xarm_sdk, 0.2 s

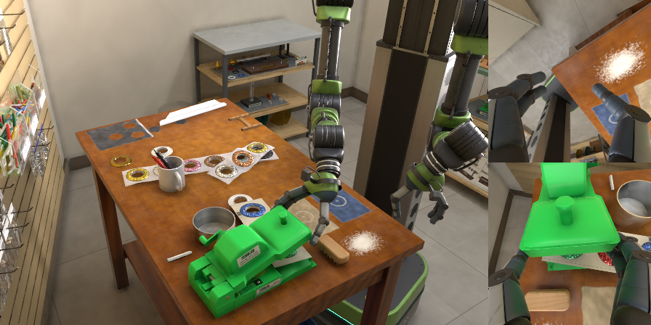R 650 84 105, 68 -16 -72, -23 -97 0, 120, tips 0 -71 145, 12 69 146, -12 65 148. L 396 283 93, 0 0 -100, 58 -81 0, 70, tips 0 44 144, 12 -43 145, -12 -43 145. Base. Camera 1388 571 827, -63 -57 -53, -67 74 1
right.set_servo_cartesian([650.3, 84.2, 104.5, -179.8, -44.2, -13.5])
right.set_gripper_position(812)
right.move_thumb(0.0, -70.8, 144.7)
right.move_index(11.5, 69.0, 145.8)
right.move_middle(-11.5, 64.6, 148.4)
left.set_servo_cartesian([396.1, 282.7, 92.9, -180.0, -0.1, 35.5])
left.set_gripper_position(473)
left.move_thumb(0.0, 44.4, 144.2)
left.move_index(11.5, -43.2, 145.4)
left.move_middle(-11.5, -42.6, 145.1)
base.move(0.0, 0.0, 0.0)

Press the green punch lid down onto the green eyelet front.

right.set_servo_cartesian([676.2, 76.8, 165.6, -179.9, -43.4, -13.4])
right.set_gripper_position(714)
right.move_thumb(0.0, -60.2, 147.6)
right.move_index(11.5, 59.4, 148.3)
right.move_middle(-11.5, 64.0, 148.7)
left.set_servo_cartesian([396.4, 282.6, 92.5, -179.9, -0.1, 35.5])
left.set_gripper_position(471)
left.move_thumb(0.0, 44.1, 143.8)
left.move_index(11.5, -43.4, 145.5)
left.move_middle(-11.5, -42.5, 145.2)
base.move(-0.1, -0.1, 0.0)
